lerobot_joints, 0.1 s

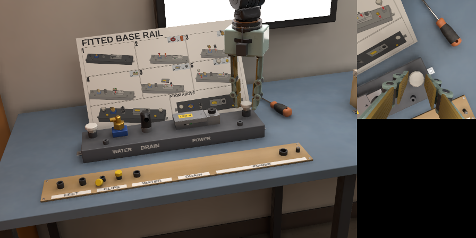R joints 78 47 93 0 40 -134, 211 -823 99, 0 0 -100, -83 55 0, 44. Torso joints 152. Base. Camera 604 395 677, -12 -89 -45, -98 17 -6
{"j1.pos": 77.6, "j2.pos": 47.1, "j3.pos": 93.1, "j4.pos": 0.0, "j5.pos": 39.8, "j6.pos": -134.0, "grip.pos": 25, "t1.pos": 152.1, "forward.pos": 0.0, "left.pos": 0.0, "turn_left.pos": 0.0}

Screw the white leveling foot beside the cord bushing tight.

{"j1.pos": 77.6, "j2.pos": 47.1, "j3.pos": 93.1, "j4.pos": 0.0, "j5.pos": 39.8, "j6.pos": -134.0, "grip.pos": 17, "t1.pos": 152.1, "forward.pos": -0.1, "left.pos": 0.0, "turn_left.pos": 0.0}
